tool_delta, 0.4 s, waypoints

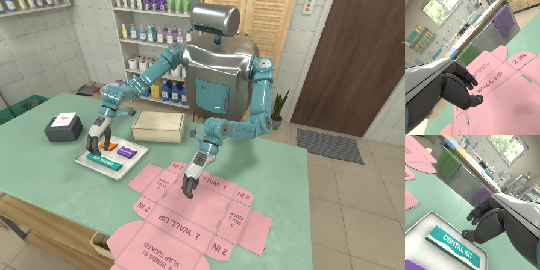R -380 584 611, -8 98 -17, -41 -19 -89, 24, tips 15 28 124, 22 67 126, 4 66 125. L -18 584 431, -10 98 -18, 44 20 87, 24, tips 15 -27 124, 21 -66 126, 4 -66 125. Base. Camera 1465, 2 63 78, 100 -3 0

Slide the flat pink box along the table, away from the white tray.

R500500500500500500501t500500500i500500500m500500499 L500500500500500500499t500500500i500500500m500500500 B489614494
